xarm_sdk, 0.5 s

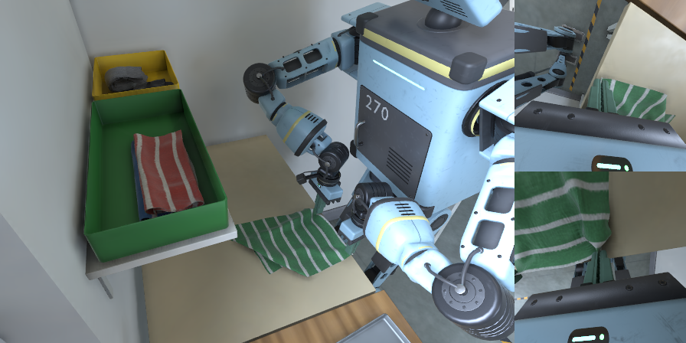R 220 -46 807, 8 1 -100, 3 -100 0, 2. L 215 126 811, 6 0 -100, 98 18 6, 2. Base. Camera 669 521 1553, -29 -71 -65, -93 36 1
right.set_servo_cartesian([220.3, -46.1, 806.9, -179.8, -4.3, 1.7])
right.set_gripper_position(18)
left.set_servo_cartesian([215.0, 126.3, 810.5, 176.5, 0.5, 100.4])
left.set_gripper_position(13)
base.move(0.0, 0.0, 0.0)

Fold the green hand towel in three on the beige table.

right.set_servo_cartesian([220.0, -48.7, 807.0, -179.8, -4.4, 1.6])
right.set_gripper_position(228)
left.set_servo_cartesian([215.8, 126.2, 810.7, 176.6, 0.4, 100.4])
left.set_gripper_position(155)
base.move(0.0, -0.1, 0.0)
